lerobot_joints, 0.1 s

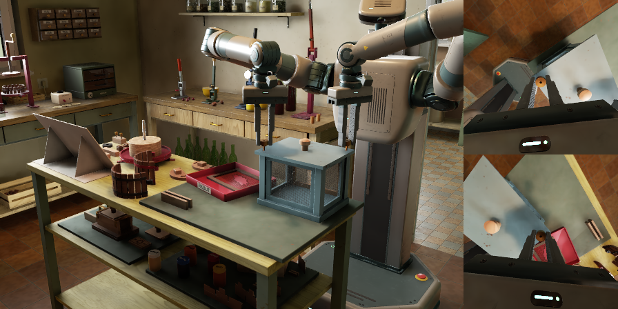R joints 113 30 -100 103 -71 87 -151, 575 -117 217, 0 0 -100, 66 -75 0, 25. L joints 131 25 -112 127 119 -68 154, 421 79 216, 0 0 -100, 90 -43 0, 26. Torso joints 538. Base. Camera 1662 681 611, -72 -62 -31, -65 76 -1
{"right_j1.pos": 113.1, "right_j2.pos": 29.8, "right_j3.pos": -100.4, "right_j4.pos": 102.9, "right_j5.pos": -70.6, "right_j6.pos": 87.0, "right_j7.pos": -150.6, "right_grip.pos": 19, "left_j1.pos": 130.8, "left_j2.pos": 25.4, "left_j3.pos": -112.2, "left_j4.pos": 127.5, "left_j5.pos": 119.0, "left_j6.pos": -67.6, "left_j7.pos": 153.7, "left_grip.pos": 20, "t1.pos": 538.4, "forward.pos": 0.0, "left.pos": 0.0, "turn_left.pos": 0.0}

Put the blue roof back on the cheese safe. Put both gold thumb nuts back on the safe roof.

{"right_j1.pos": 112.9, "right_j2.pos": 29.7, "right_j3.pos": -100.5, "right_j4.pos": 103.0, "right_j5.pos": -70.7, "right_j6.pos": 86.9, "right_j7.pos": -150.5, "right_grip.pos": 15, "left_j1.pos": 130.6, "left_j2.pos": 25.3, "left_j3.pos": -112.5, "left_j4.pos": 127.8, "left_j5.pos": 118.6, "left_j6.pos": -67.3, "left_j7.pos": 154.0, "left_grip.pos": 15, "t1.pos": 538.6, "forward.pos": 0.0, "left.pos": 0.0, "turn_left.pos": 0.0}
